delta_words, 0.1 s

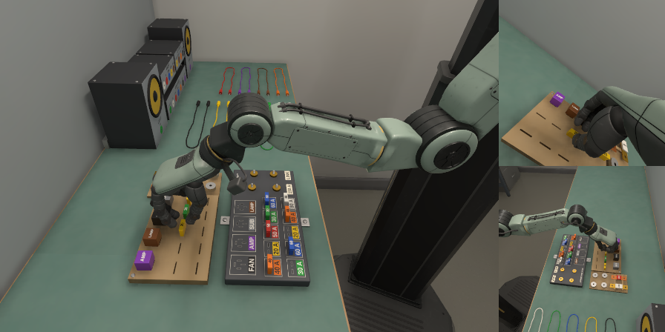R -131 464 396, -5 100 0, -100 -5 3, 15, tips 19 39 148, 31 73 150, 8 73 150, -13 48 80. Base. Camera 525, 1 63 77, 100 -2 0

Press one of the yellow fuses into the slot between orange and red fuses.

R right 1 down 4 tipaway 0 open 1t500500500i500500500m500500500r500500500 B500500500
